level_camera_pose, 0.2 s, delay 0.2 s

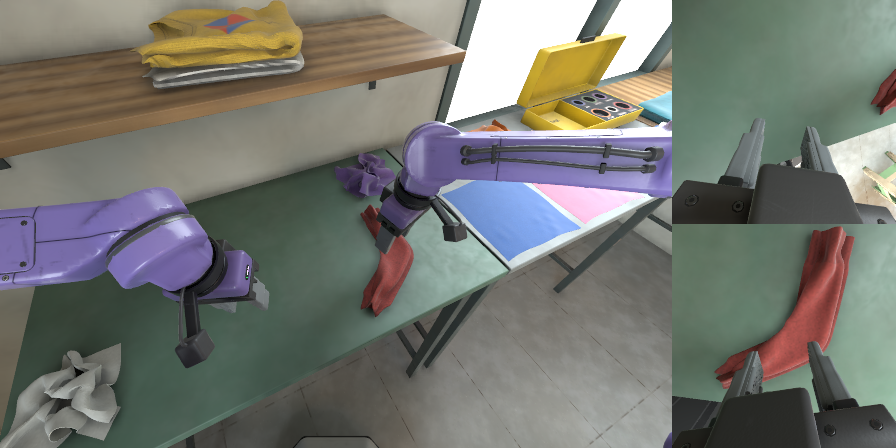R 109 434 359, -10 99 12, 71 -1 70, 49. L -135 407 211, 16 97 20, 99 -16 0, 41. Base. Head 0 48. Camera 519, 0 74 67, 100 0 0
R527609340490599512571499570049 L466602303516597520599484500041 B500500500 E500500

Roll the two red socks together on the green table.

R525610333493599508566499575049 L463602302514597520599485504041
